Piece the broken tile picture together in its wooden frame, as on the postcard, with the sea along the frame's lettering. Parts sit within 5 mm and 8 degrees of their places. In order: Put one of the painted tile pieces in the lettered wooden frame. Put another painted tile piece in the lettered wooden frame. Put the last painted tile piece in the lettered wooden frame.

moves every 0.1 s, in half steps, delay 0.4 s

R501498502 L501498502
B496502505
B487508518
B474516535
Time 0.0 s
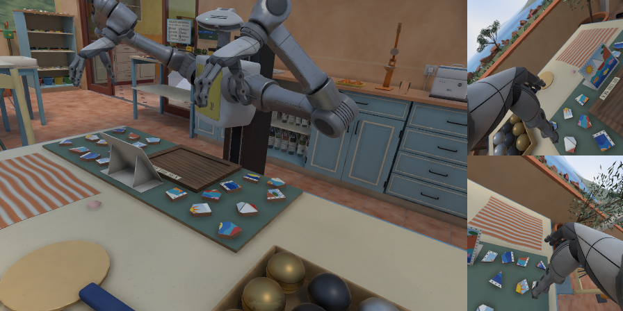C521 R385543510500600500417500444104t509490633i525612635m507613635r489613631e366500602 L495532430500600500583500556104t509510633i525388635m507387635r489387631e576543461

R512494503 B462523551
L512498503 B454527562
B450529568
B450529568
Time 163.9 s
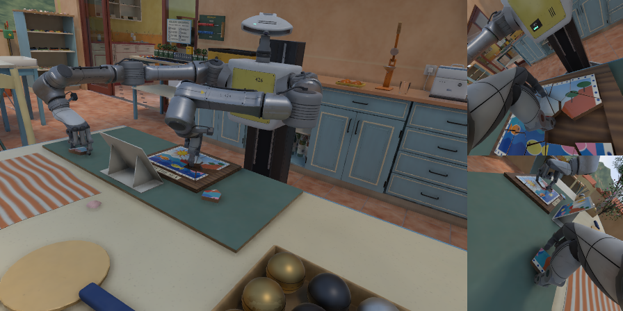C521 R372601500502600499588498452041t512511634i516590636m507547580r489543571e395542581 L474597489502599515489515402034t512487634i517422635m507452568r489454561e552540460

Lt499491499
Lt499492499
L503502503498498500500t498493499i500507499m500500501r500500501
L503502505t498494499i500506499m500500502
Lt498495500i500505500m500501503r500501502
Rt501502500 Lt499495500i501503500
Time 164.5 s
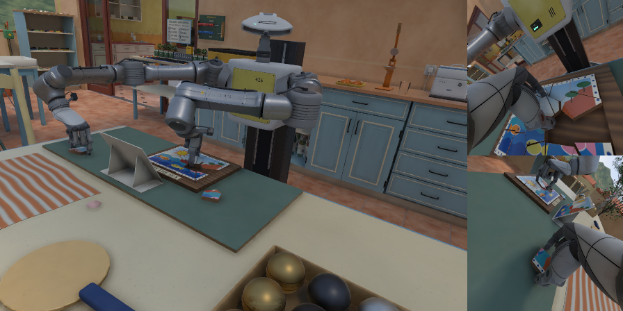C521 R372601500502600499588498452041t512511634i516590636m507547580r489543571e395542581 L474597489502599516489516402033t513486634i517422635m507452568r489454561e552540460

Rt501506500i500496500 Lt499498500i500501500m500500499r500500501
Rt501505500 Lt500499500i500499500m500499498r500499499
Rt501502500i500496500 Lt500500499
Rt500501500i500495500 Li500498500
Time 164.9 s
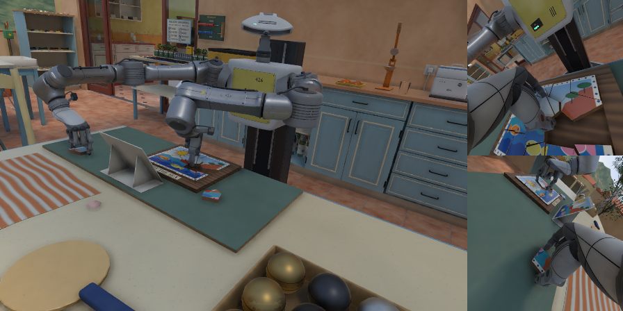C521 R372601500502600499588498452041t512512634i516590636m507547580r489543571e395542581 L475597489502599515490515402034t512488634i516423635m507452571r489455562e552539460

Rt500501500i500495500 Lt500501500i500498500
Rt500502500i500495500 Lt500502500i500496500
Rt501503500i500494500 Lt500504500i500491500m500501503r500501502
Rt500499500i500498500 L504502501498500500500t500501500i500487500m500501506r500502505
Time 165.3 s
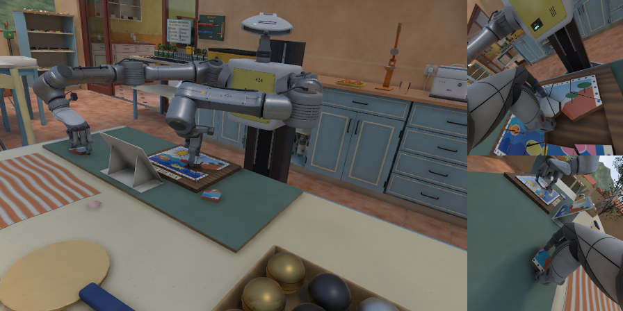C521 R372601500502600499588498452034t513516634i516585636m507547580r489543571e395542581 L474597489502599515490515402036t512489633i517422635m507451569r489454562e552540460

Rt500502499i500497499m500500498r500500499 Lt500499500i500488500m500501508r500501506
Rm500500497r500500497 L502496500t501497500i500494500m500500506r500501506
R503482503t500505499i500496499m500500497 L502470500i500501500m500500504r500501504
R504464501t500505500m500500497r500501497 L502436499501500502500i499504500r500501503e498468500
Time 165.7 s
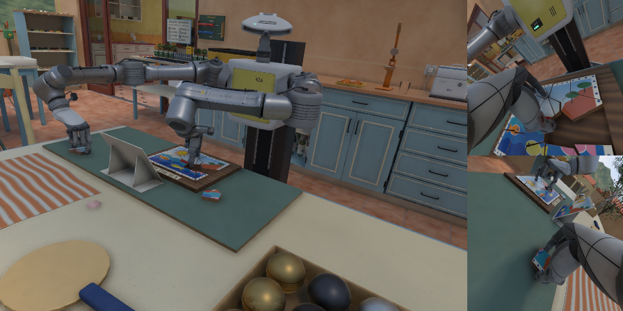C521 R372601500502600499588498452032t513516634i516581636m507547580r489543571e395542581 L475597489502599515490515402044t512492633i517411635m507453574r489455565e552540460

R504450501t500504500 L504414499t500498500i500503500m500500502e504454501
R506448501500502500500t500504500 L505406495500496502500e506450501
R512450501500514500500t500504500 L512408491500492500500e514454501
R521452497500526500500 L521404482500488500500e525454500
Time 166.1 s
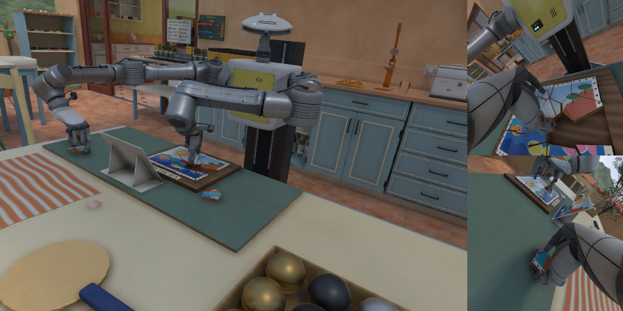C521 R371598500502600499588498452031t513516634i516580635m507547577r489544568e395540581 L475592489502599515490515402042t512489633i516409635m507453579r489456570e553536460

R539454493500538502500 L529404474498486500500e535454500
R552460489500546502500 L536408467498486500500e539454501
R562470488500548500500 L540418462498486500500e538458503
R567478485500546498500 L540426460498486500500
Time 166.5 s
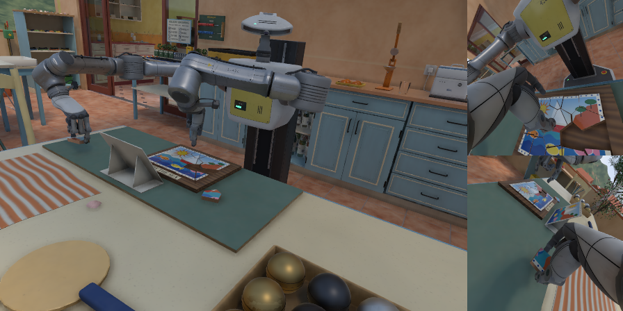C521 R373588499501600499583499444031t513516634i516580635m507547576r489544567e393536586 L477573487500599515495514401040t512488633i516411635m507453580r489456571e557525460

R570486481498546500500e494470534 L540436460498484500500
R570490481498544500500e499466524 L540448462499484498500
R567494485498540500500 L542464462497486497500
R565496486498538500500 L542480462496486499500
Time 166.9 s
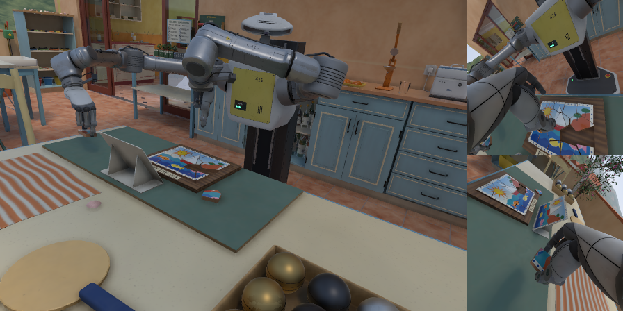C521 R385582497500600500560500420031t513517634i516580635m507547576r489544567e389529599 L484555479499599512505513401040t512488633i516411635m507453580r489456571e567516461

R561498485500538500500 L539492464498486500500
R558500487500536500500 L540496462498486500500
R557498486498534500500 L540498462496486499500e533498501
R558498487498534500500 L540500462496484499500e534494504
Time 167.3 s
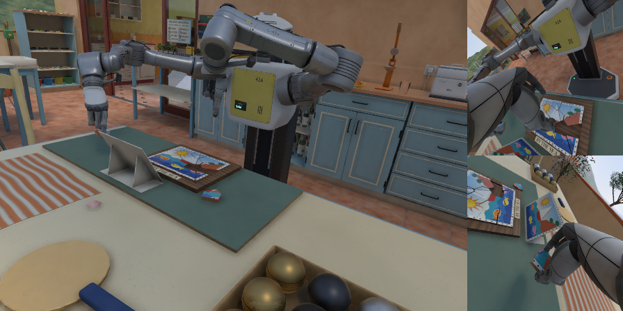C521 R398580493500600500534500406031t513517634i516580635m507547576r489544567e389522604 L492547471498599511516511402040t512488633i516411635m507453580r489456571e576512461

R561498485500536500500 L539500464496484499500
R563498484500540500500 L539498464498486500500
R565498484500542500500 L539498464498486500500
R572498484500544500500e515504444 L537498463496486499500
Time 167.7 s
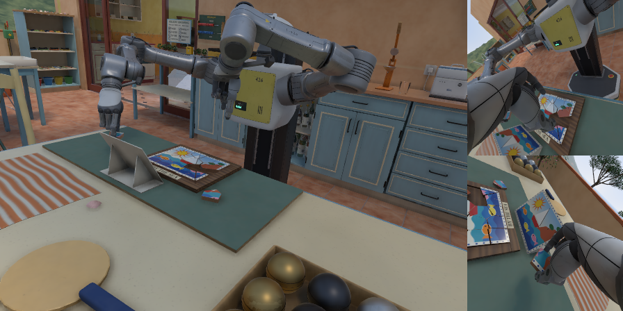C521 R410580490500600500509500400031t513517634i516580635m507547576r489544567e390520602 L500547463498600509527509404040t512488633i516411635m507453580r489456571e584512462

R576498483500546500500t499504500e522502431 L537498463496484499500
R579498479500550500500t499504500e531498419 L539498464497484497500
R583500478500552500500t499504500e542496407 L540500462499486498500
R587498479502554500500t499504499 L540498462498486500500
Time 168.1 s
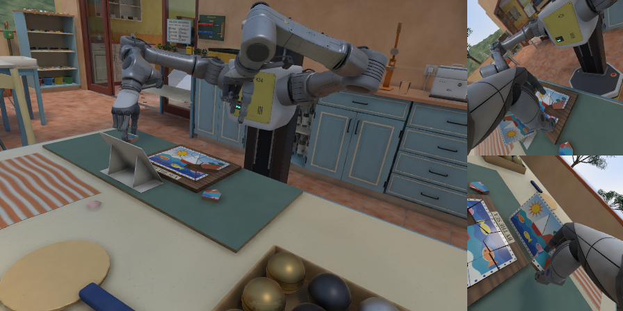C521 R423580486500600501480501402031t513517634i516580635m507547576r489544567e392520593 L508547455497600507537507407040t512488633i516411635m507453580r489456571e592512463

R589498479502556499500t499504499 L537498463496486499500
R589498478502558499500t499504499 L539498466497484497500
R589498478502558500500t499503500 L537498465497486497500e515496506
R591500478502558500500t499503500 L537498463497486497500e515496506
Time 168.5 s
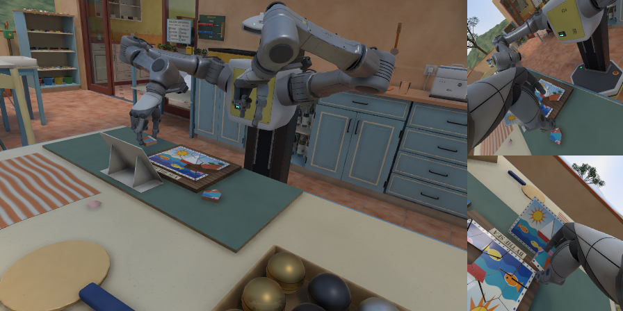C521 R442580481501600501442501419031t513517634i516580635m507547576r489544567e400519576 L517547445497600505548506412040t512488633i516411635m507453580r489456571e598512464

R591502480502556500500t499504500e602494405 L537500465496486499500e514500503
R589506479502556499500t499504500e614474415 L534504467498484500500e514504501
R585514481502558499500t499504499e624460424 L531508470499484498500
R580516482500558500500t499504499e628460435 L526512475497486497500
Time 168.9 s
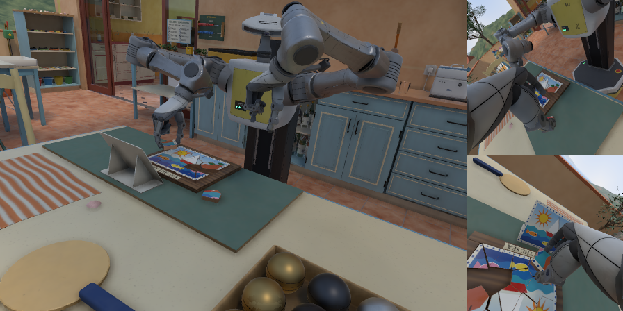C521 R461580476502600500414502449031t513516634i516580635m507547576r489544567e416518555 L525547437498600503557503418040t512488633i516411635m507453580r489456571e603511465

R569522485500556500500t499504499e619478447 L518514486497488497500
R554524488500554500500t499504500e604494458 L510514492496488499500
R536528494500548498500t499504500e583504468 L502514499498492500500
R523528497500540498500t499504500e561512477 L500512502498494500500
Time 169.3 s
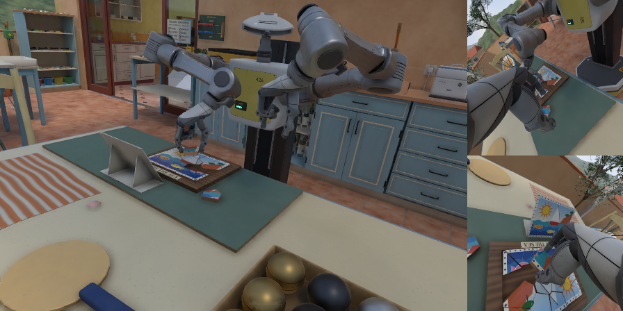C521 R476583472503600500401503483031t513517634i516580635m507547576r489544567e440511539 L531549431499600502565502424040t512488633i516411635m507453580r489456571e607512466

R510524500500526500500t499504500e534520485 L499510504
R502522500500514500500t499504500 L499506504
R500516502t499504499
R500510502t499504499
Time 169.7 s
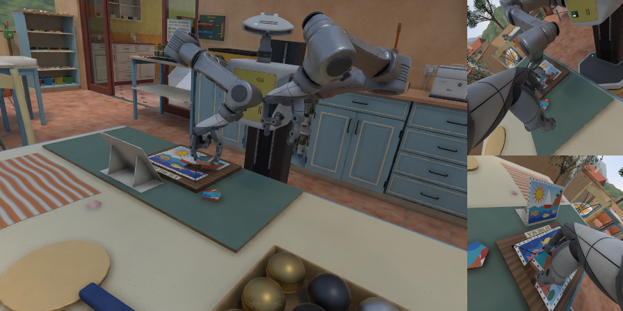C521 R485589470503600500402503518031t513517634i516580635m507547576r489544567e458510533 L532553430500600500569501428040t512488633i516411635m507453580r489456571e609513467

R499504504t499503499
Rt499503500
Rt499504500
Rt499504500
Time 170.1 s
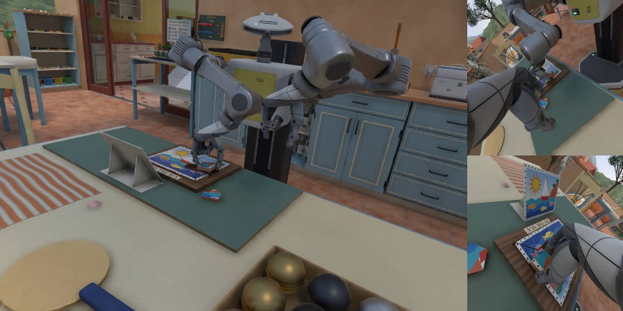C521 R486593470503600500403503524031t513517634i516580635m507547576r489544567e459514531 L532554430500600500570500428040t512488633i516411635m507453580r489456571e610513467

Rt499504500
Rt499504500
Rt499504499
R497498503t499504499 L497496505
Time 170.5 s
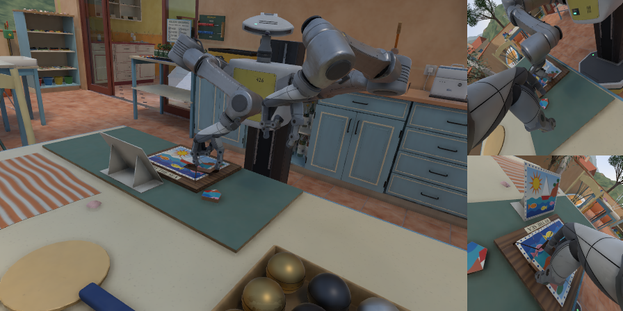C521 R486594470503600500403503524031t513517634i516580635m507547576r489544567e459514531 L532554430500600500570500428040t512488633i516411635m507453580r489456571e610513467

Rt499504499
R497498503t499503500
Rt499503500
Rt499504500
R499492504500498500500t499504500 L501500504t500499500i500503500
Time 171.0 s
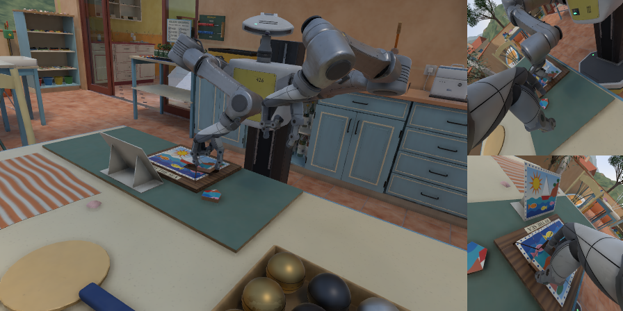C521 R485594470503600500403503524031t513517634i516580635m507547576r489544567e459514532 L532554430500600500570500428040t512488633i516411635m507453580r489456571e610513467

R494474507500492500500t499504500 L499502504500498500500t501496500i500506500
R487456511500484500500t499504499 L500506502500496500500
R473446520500468500500t499504499 L499514504500494500500i500505500
R456444531498454501500t499504499 L499522506500490500500i500505500
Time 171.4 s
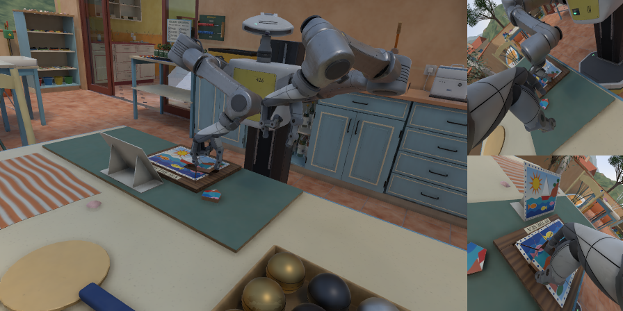C521 R485594470503600500403503524031t513517634i516580635m507547576r489544567e459513532 L532554430500600500570500428040t512488633i516411635m507453580r489456571e610513467

R436444545500446502500t499503500 L494528509500488500500t500498500
R422446554500442500500t499503500e397448575 L484534517500488500500i499504500
R415452558500442500500t499504500 L464540531500488500500t501497500i500504500
R412460560500442500500t499504500 L442542548498488500500t501497500i500504500
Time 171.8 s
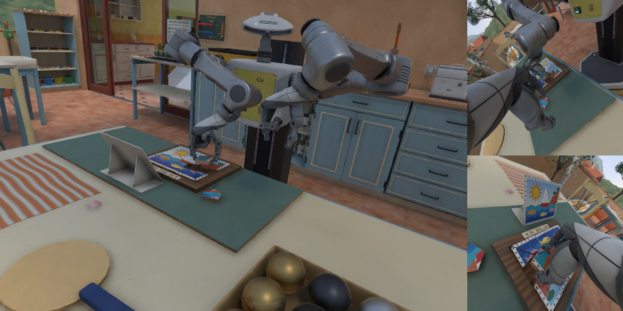C521 R480584473503600500400503502031t513517634i516580635m507547576r489544567e449505537 L532557430500600500573500432032t513484633i517418635m507453580r489456571e611514468

R412472560500442500500t499504500 L421546566498488500500t501496501i500504500e483506492
R412482560500442500500t499504499 L406548577500488502500i500504500e470506487
R412490560500444500500t499504499 L399548583500488502500t501496500i500504500e459510482
R412496560500444500500t499504499 L399550583500488502500t501495500i500504500e451512481
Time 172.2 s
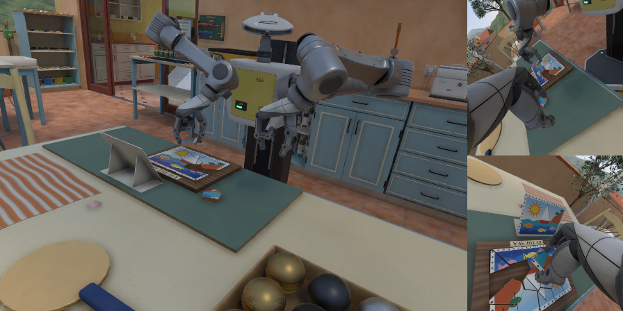C521 R465575483502600500406502466031t513517634i516580635m507547576r489544567e426495556 L527564434500600501578500437028t513482633i516423635m507453580r489456571e612516467

R414498560500442500500t499503500 L399550583500490502500t501495500i500504500e439516478
R414500560498442500500t499503500 L403548580500490502500t501496500i500504500e437516479
R415502558498442500500t499504500 L416546571500488502500t501496500i500504500e438512484
R422506554498444500500t499504500 L434542557499488504500t501496500i500504500
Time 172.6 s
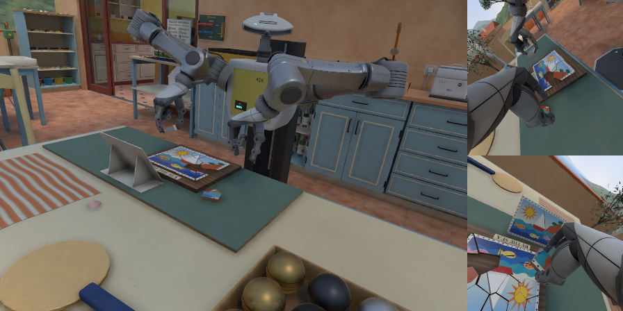C521 R445572496501600501431501427030t513517634i516580635m507547576r489544567e405497581 L505576451501600500584499445020t514476634i517428635m507453580r489456571e605517464

R434510546500444500500t499504500e479516602 L456540539499490504500t501496500i500505500
R449514535500444500500t499504499e489508575 L474536525499492504500t500496500i500505500
R466514523499452498500t499504499e496506546 L489530512500494502500t500496500i500505500
R480516514499462498500t499503499 L497524503500496502500t501496500i501505500
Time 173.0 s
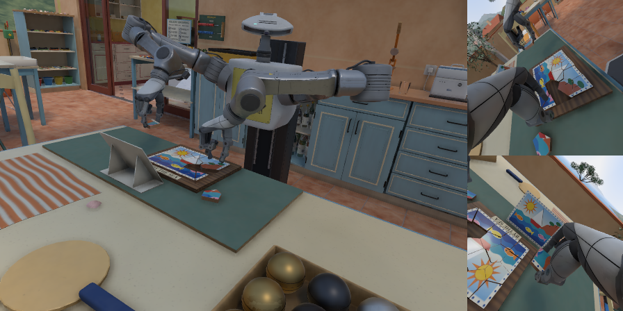C521 R429572506500600501462500407031t513517634i516580635m507547576r489544567e394502609 L489585464501600500587499451013t515472634i517432635m507453580r489456571e593519461

R490514506500476500500t499503500 L500516500t501496500i501505500
R498512501500488500500t499504500 L502510500t501496500i501505500
R502508500t499504500 Lt500496501i500505500
R502504500t499504500 Lt500496501
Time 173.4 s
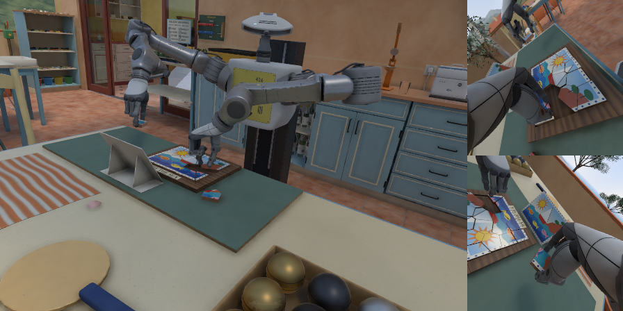C521 R419576513500600500501500400030t513517634i516580635m507547576r489544567e392504621 L483593468500600500590500456004t516466634i517439636m507453580r489456571e590522460

Rt499503500 Lt501495500
Rt499504499 Lt501493500
R501498502t499504499 Lt501496499i501503499
Rt499504499 Lt501496499i501504499m500500498r500500498
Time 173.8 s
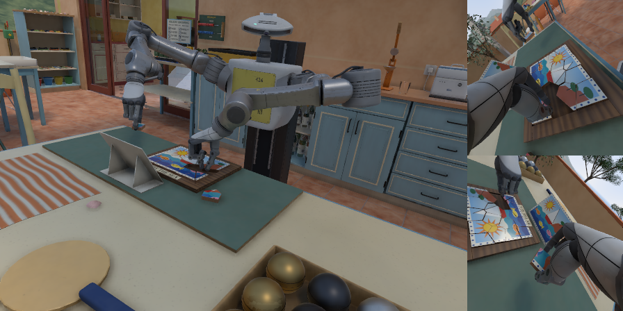C521 R419578513501600500507500400030t513517634i516580635m507547576r489544567e392505621 L483594468500600500590500456000t516462635i518444636m507453580r489456571e590522460

Rt499503500 Lt501496498m500500497r500500497
Rt499503500 Li500504499m500500496
R504498501t499503500 Lr500500498
R504498499t499504500 L502498500
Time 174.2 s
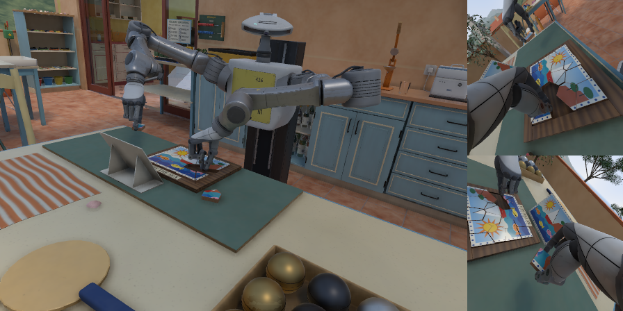C521 R419578513501600500507500400030t513517634i516580635m507547576r489544567e392505621 L483594468500600500590500456000t517458635i518444636m507453580r489456571e590522460

Rt499504500 Lm500500499r500499499
Rt499504499
Rt499504499
Rt499503499
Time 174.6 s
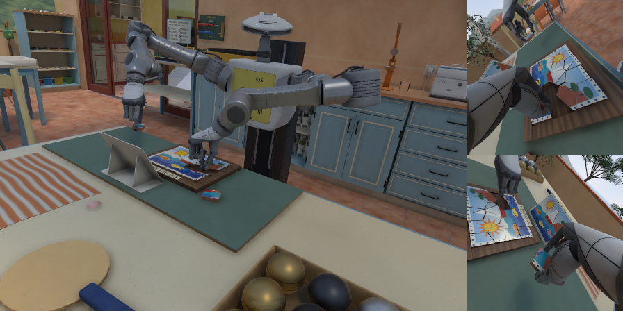C521 R419578513501600500507500400031t513517634i516580635m507547576r489544567e392505621 L483594468500600500590500456000t517458634i518445636m507453576r489456568e590522460

Rt499503500 L503500503
Rt499503500 L503502503500500498500
Rt499504500 L503510503
Rt499504500 L501522502
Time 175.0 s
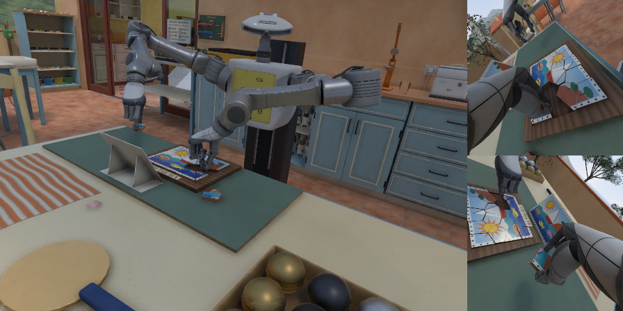C521 R419578513500600500507500400030t513517634i516580635m507547576r489544567e392505621 L484594468500600500590500456000t517458634i518445636m507453575r489456567e590522460

Rt499504500 L501524502
Rt499503499 L502516500
Rt499503499 L502506500
R501498502t499503499 L500500498
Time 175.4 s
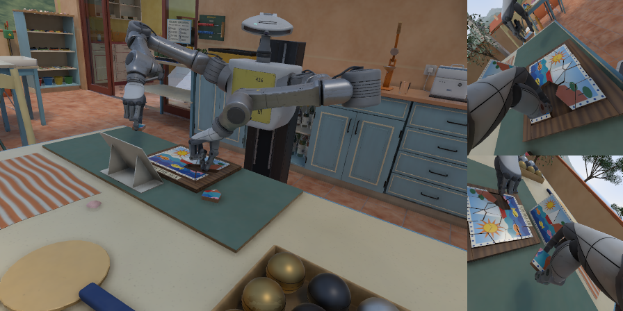C521 R419578513500600500507500400030t513517634i516580635m507547576r489544567e392505621 L484596468500600500590500456000t517458634i518445636m507453575r489456567e590523460

Rt499504500 L499498498
Rt499504500 L499500498
Rt499504500 L499500498
Rt499503500 L499498498
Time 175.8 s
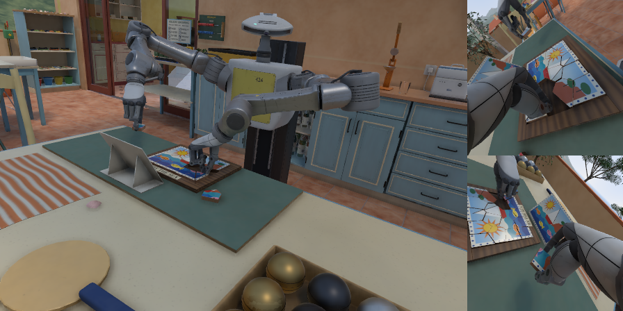C521 R419578513500600500507500400031t513517634i516580635m507547576r489544567e392505621 L484599468500600500590500456000t517458634i518445636m507453575r489456567e590525459

Rt499503500 L500498498
Rt499504500
Rt499504499 L502492500
Rt499504499 L501482502
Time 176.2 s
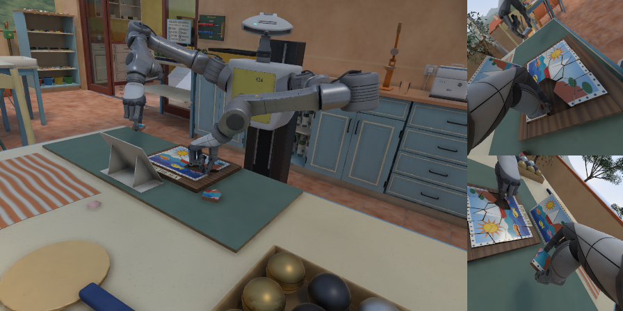C521 R419578513500600500507500400030t513517634i516580635m507547576r489544567e392505621 L483599467501600500590500456000t517458634i518445636m507453575r489456567e589525459

Rt499503499 L501470504
Rt499503500 L501464504
Rt499503500 L501466502
Rt499504500 L501476502
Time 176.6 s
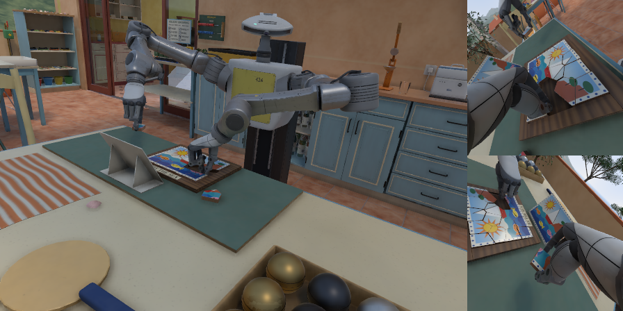C521 R419578513501600500507500400030t513517634i516580635m507547576r489544567e392505621 L483598467500600501590500456000t517458634i518445636m507453575r489456567e589525459

Rt499504500 L502486500e496490501
Rt499504500
Rt499503499
Rt499503499
